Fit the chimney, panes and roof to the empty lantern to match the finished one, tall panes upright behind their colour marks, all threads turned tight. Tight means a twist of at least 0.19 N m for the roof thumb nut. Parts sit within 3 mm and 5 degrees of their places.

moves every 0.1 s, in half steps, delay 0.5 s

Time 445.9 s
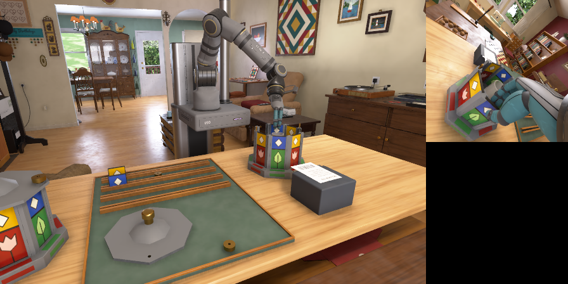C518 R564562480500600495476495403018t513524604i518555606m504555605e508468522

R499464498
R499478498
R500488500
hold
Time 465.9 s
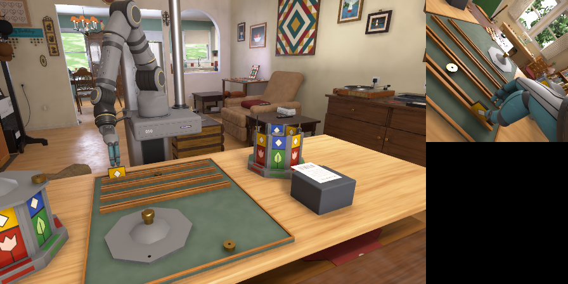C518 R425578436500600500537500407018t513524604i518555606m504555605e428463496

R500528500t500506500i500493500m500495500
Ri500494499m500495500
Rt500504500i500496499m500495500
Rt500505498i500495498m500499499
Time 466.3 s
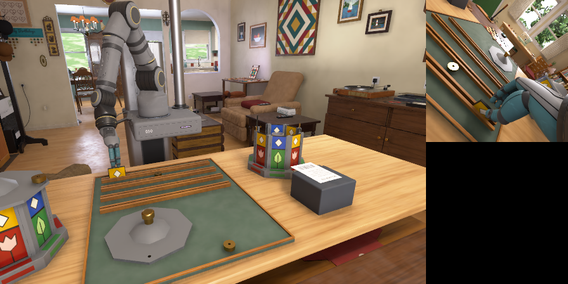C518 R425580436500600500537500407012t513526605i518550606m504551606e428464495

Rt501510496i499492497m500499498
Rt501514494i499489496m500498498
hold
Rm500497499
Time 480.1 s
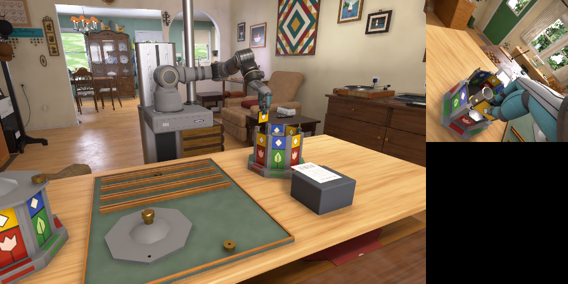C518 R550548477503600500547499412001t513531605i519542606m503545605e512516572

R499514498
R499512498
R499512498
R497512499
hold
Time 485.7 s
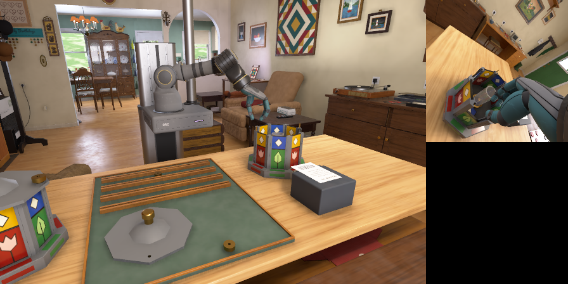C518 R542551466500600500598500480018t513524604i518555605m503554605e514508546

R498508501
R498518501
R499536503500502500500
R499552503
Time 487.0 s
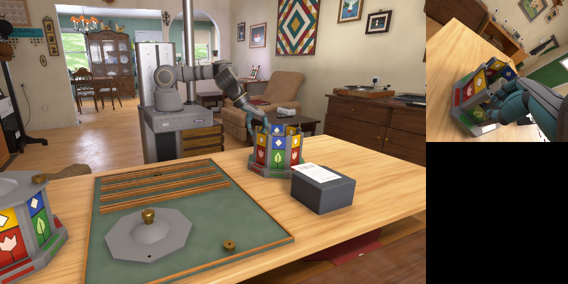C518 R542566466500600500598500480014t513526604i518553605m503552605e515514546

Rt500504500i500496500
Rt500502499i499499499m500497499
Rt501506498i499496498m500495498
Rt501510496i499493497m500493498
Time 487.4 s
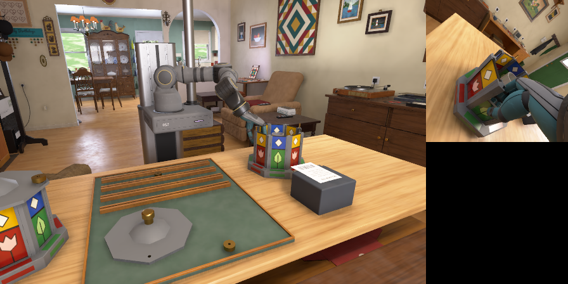C518 R542573466500600500598500480004t513531604i518548605m503547605e515517546

Rt501511496
hold
R497492499i499493497
R497482499m500494497
R497470499
R497460499
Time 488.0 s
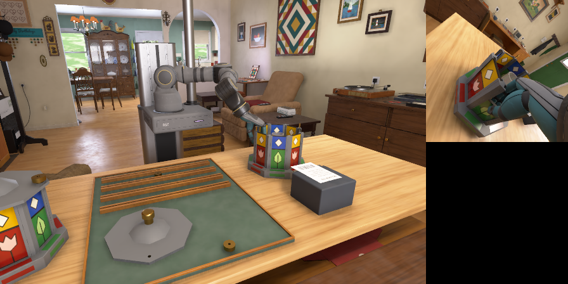C518 R542573466500600500598500480001t513533604i518546605m503546606e515517546

R497452499
R497444499e498478501
R497428499e497474504
R497410499e496470502
R497394499e495462498
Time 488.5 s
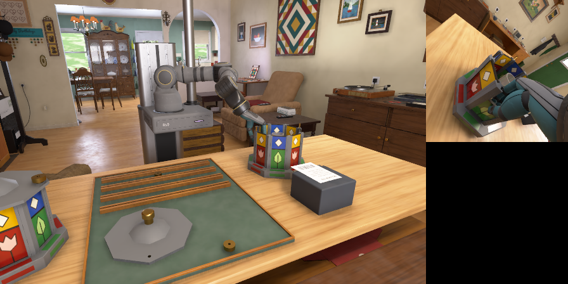C518 R542571466500600500598500480000t513533604i517546605m503546606e515517546

R497382499e492454497
R497384499e491454496
R497392499
R495412494500504500500
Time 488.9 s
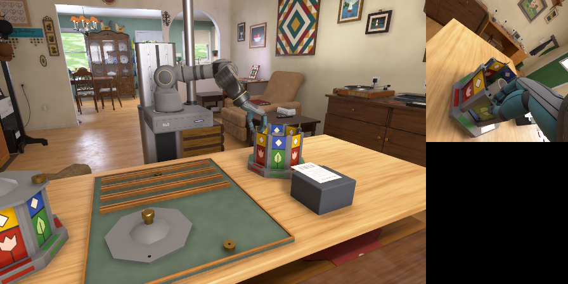C518 R542562466500600500598500480000t512533604i517546605m503546606e515513546

R489432488500508500500
R481458476500514500500
R471478465500520500500
R459496451499530498500
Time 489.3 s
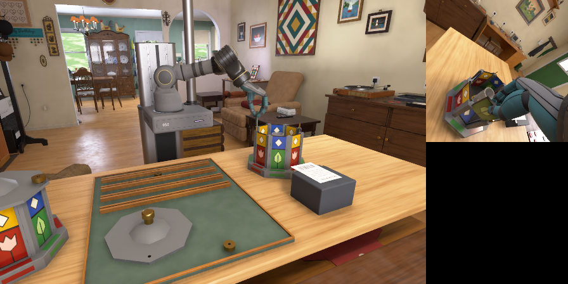C518 R542545466500600500598500480000t513533604i517546605m503546606e514507546

R451508440499538498500e499512476
R441520429499546498500e500518473
R436530423499550498500e500522469
R433540418497554499500e500526464
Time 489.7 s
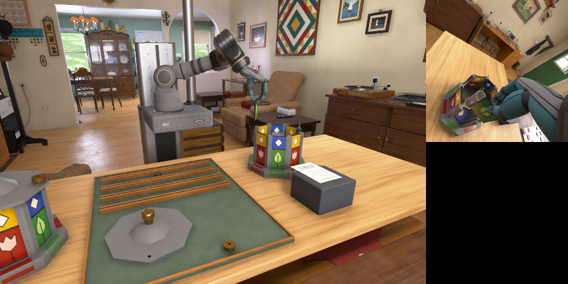C518 R540535464500600500597500476000t513533604i517546605m503545605e512502545

R430550417497554499500e500532464
R430560417497554499500e499538462
R430570417499554498500
R430574417499554498500
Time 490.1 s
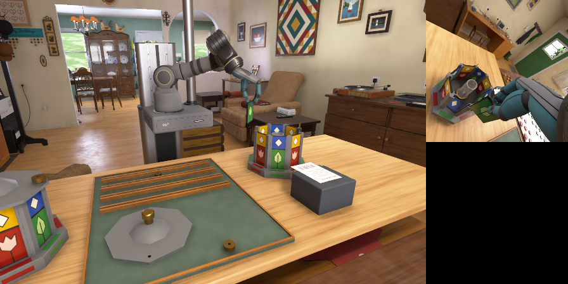C518 R533536455501600500590499457000t513533604i517546605m503545605e512503541

R430576417499556498500
R431576418497554499500
R435574421497552499500t500511496i500494498m501496498e487544457
R442566431497546499500e486540460
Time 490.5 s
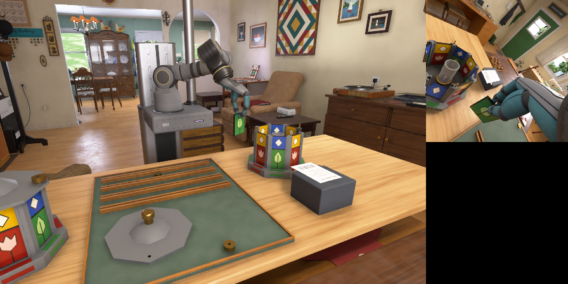C518 R523544442501600499575498434000t513533604i517546605m503545605e512507535

R451556440499538498500e484538461
R463554454499530498500
R473552469499520498500
R484546481
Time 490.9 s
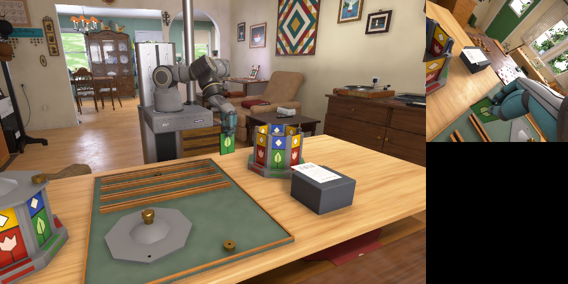C518 R513556430501600498553498415000t513533604i517546605m503545605e511513529

R491536491500506500500
R495522496
hold
hold
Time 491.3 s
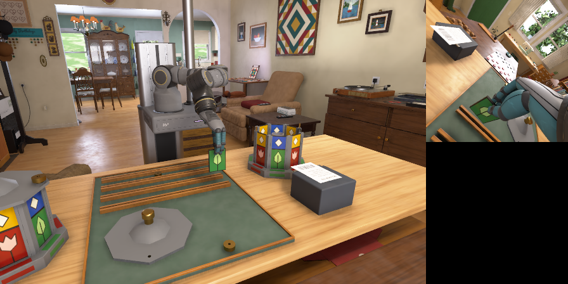C518 R506565420502600498534497406000t513533604i517546605m503546605e509519522

hold
R498500501
hold
hold
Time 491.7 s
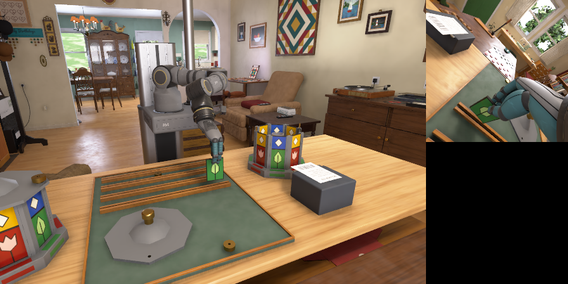C518 R505571419502600497531497405000t513533604i517546605m503546605e508521521

R500502500498494501500
R500506500498486501500
R499510503498480501500
R499510503500478500500
R499510503500484500500
R498510501
R498510501
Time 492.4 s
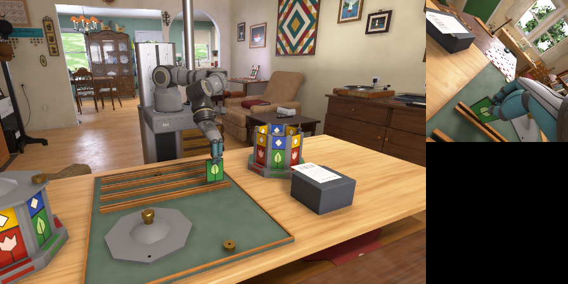C518 R505571419501600497531497405000t513533604i517546605m503546605e508522521

R497510499e498510496
R497510499e499510498
R499510498e499510498
R500510500e499510498
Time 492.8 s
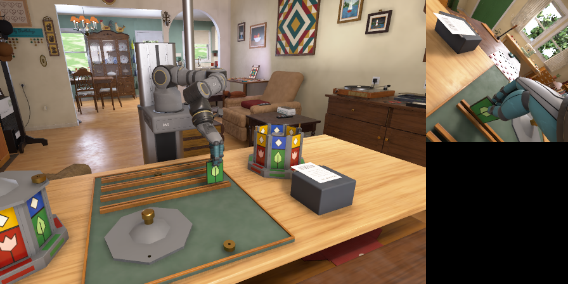C518 R505573419501600497540497409000t513533604i517546605m503546605e507522520

R500510500
hold
hold
hold
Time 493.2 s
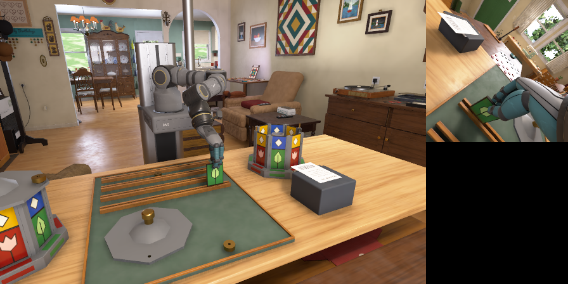C518 R505575419501600497542497409000t513533604i517546605m503546605e507523519

hold
R498502501500498500500
R498494501
hold
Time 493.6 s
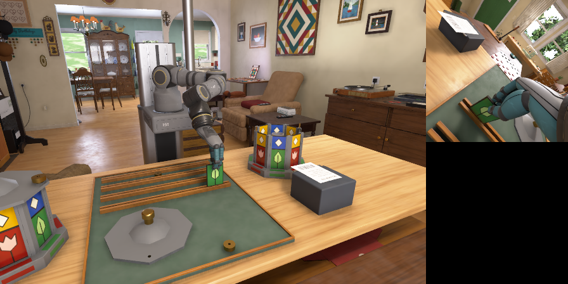C518 R505575419501600497542496409000t513533604i517546605m503545605e507524519

R498496501500498500500
hold
R498500501
R500504500
R500506500
R500508500
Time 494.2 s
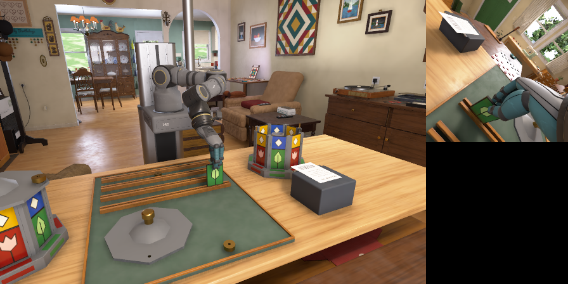C518 R505575419501600496543496410000t513533604i517546605m503546605e507523520

hold
R497504499
R497502499
hold
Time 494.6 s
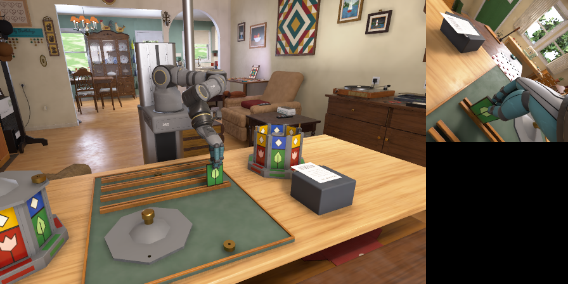C518 R505575420501600496543496410000t513533604i517546605m503546605e507523520

hold
hold
R500504500
R500508500t499508497i500495498m500497499
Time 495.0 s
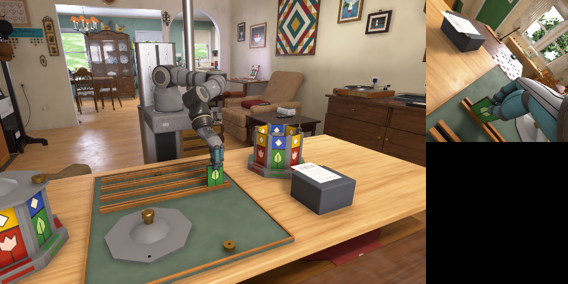C518 R505576420501600496543496410000t513533604i517546605m503546605e507524520

R500514500t500503499i500498499m500499499
R497514499t500499500i500501500m500501500
R497510499t500499500i500502500m500501500
Rt500498500i500502500m500502500
Rt500498500i500503500m500503500
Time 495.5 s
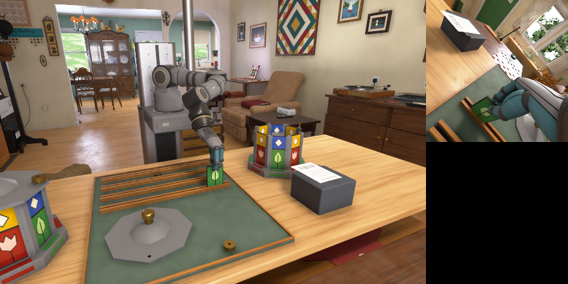C518 R505577420501600496543496410000t513533604i517546605m503546605e507524520

Rt500494500i500505500m500507500
Rt500494500i500505500
Ri500504500
hold
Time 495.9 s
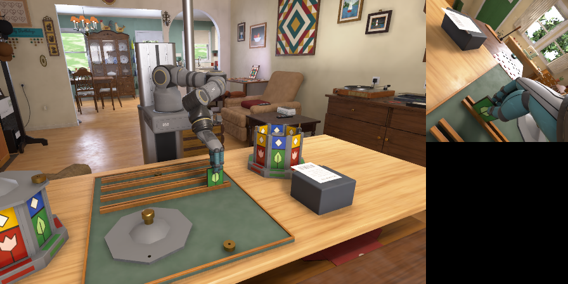C518 R505578420501600496543496410004t513531604i517548605m503547606e507524519

hold
R500490500
R500480500t500499500
R500462500
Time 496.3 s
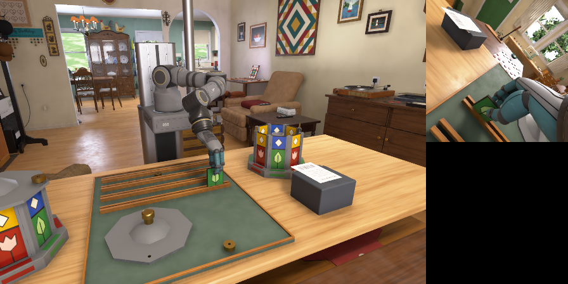C518 R505579420501600496543496410014t512526604i518553605m503553606e507525519

R498448501t501500500i500501500m500499499e503480501
R499448507500496496500t500501500i500499500e505478504
R501454515498492492500e506482508
R505470527496486488500
R508484538496480484500
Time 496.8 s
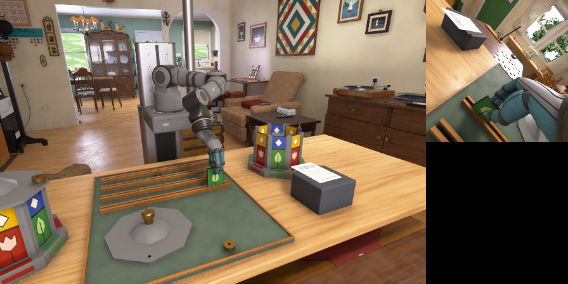C518 R505578420501600496543496410017t512525604i518554605m503554606e507524519

R511496553494472479500
R515500564491466473500
R517502572489462470500e514494527
R518504579486460469500
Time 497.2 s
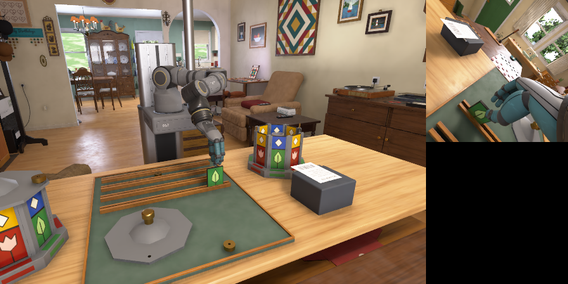C518 R505571420503600496544495410016t513525604i518554605m503553605e507521520

R517506581484460468500
R517506581482460469500
R517504581481460467500
R519504580479460468500
